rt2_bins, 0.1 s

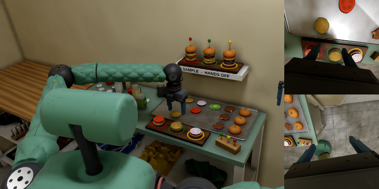R 548 -596 236, 0 0 -100, -26 -97 0, 110. L 717 -128 87, 4 -3 -100, -48 -88 1, 68. Camera -365 -278 817, 83 24 -49, 21 -97 -12

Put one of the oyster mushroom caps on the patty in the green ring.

0 128 128 128 128 128 128 0 132 111 125 126 124 122 97
